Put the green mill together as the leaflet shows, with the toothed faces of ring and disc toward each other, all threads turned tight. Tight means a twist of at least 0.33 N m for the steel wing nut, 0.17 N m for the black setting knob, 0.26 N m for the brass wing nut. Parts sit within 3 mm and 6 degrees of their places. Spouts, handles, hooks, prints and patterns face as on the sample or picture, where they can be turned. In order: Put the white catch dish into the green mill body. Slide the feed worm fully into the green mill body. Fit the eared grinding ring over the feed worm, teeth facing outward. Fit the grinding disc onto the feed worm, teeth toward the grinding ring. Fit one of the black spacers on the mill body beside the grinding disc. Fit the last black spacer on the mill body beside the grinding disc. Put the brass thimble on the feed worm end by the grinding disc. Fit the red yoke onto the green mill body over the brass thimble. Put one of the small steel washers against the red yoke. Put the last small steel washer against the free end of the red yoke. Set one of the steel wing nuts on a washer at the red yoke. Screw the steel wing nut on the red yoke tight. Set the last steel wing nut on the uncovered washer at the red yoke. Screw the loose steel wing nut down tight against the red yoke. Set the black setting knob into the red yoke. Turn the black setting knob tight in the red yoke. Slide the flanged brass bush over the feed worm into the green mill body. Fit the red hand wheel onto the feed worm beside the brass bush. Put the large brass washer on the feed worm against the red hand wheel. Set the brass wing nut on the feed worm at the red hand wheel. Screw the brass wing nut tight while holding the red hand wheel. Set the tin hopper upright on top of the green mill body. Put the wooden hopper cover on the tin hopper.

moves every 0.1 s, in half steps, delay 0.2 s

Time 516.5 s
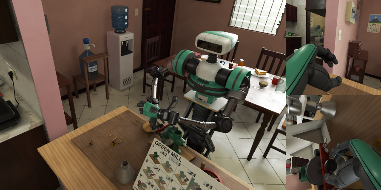C531 R537719515559493419435555448039t515520624i524574625m506574625r490540566l479539560e537687647 L507675503462552576585552508030t515476625i523431626m506430626r490460566l479461560e623689485

R502500504460504554500
R500500506457506558500
R498502504451506564500
R498502500459506556500t500504500i500496500m500496500e593538424
R500498498
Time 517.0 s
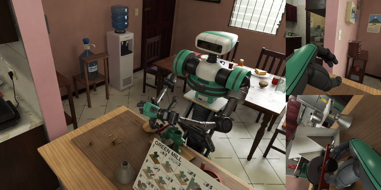C531 R537719516559494419419502441039t515520624i524574625m506574625r490540566l479539560e577710636 L508675504462552576585552508030t515476625i523431626m506430626r490460566l479461560e623689485

Rt500504500i500496500m500496500
R502500502500500498500t500504500i500496500m500496500
R502500500509500488500i500496500m500496500
R502500498524498467500t500503500i500496500m500501500
R502500498536496450500t500499500i500501500m500499500e403460575
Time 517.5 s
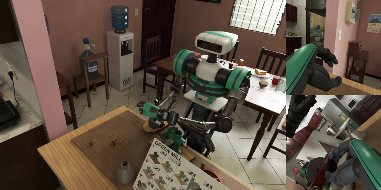C531 R537719515558493419419488443029t515525624i524568625m506569625r490540566l479539560e580711633 L507675503462552576585552508030t515476625i523431626m506430626r490460566l479461560e623689485

R504498496539494444500t501513497i499495499m500494498r500500499l500500499
R504498496542494446500t503524492i498489497m500487495r500500497l500500497
R504498496542494446500t503526491i498487496m500486495l501500497
R504500498536496452500t503529489i498485495m499485494r500500497
R502502500532498458500t504530488i498485495m499484494r500500497l501501497
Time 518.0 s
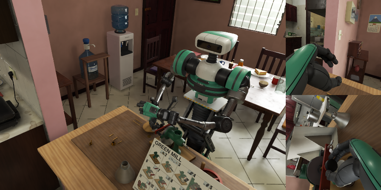C531 R538719515559494419430545445025t515528624i524567625m506568625r490540563l479539557e544692648 L507675504462552576585552508030t515476625i523431626m506430626r490460566l479461560e623689485

R500502500530498463500t504534486i498483495m499483494
R498502502528498463500t504535484i497483494m500483493r500500497l500500498e435426473
R498502502530498461500r500500497l500500498
R500502500543496442500l500500498
R500502500558494421500
